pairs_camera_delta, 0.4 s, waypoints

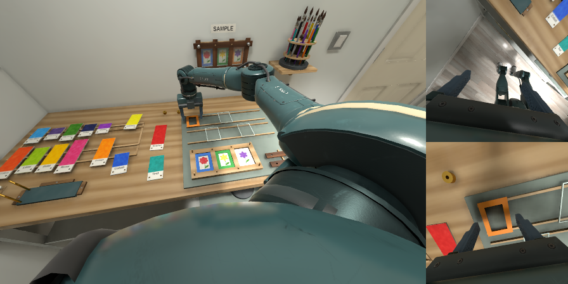R -105 -128 722, 0 67 74, 99 -12 11, 78. L -387 159 162, 0 67 74, 76 -48 43, 110. Base. Head -40 48. Camera 1356, 0 -67 -74

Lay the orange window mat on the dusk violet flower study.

R: position x=-1 y=+10 z=+13 | L: position x=+0 y=+0 z=+0 | base forward=+0 left=+0 turn_left=+0.0 | head pan=+0.1 tilt=-0.1
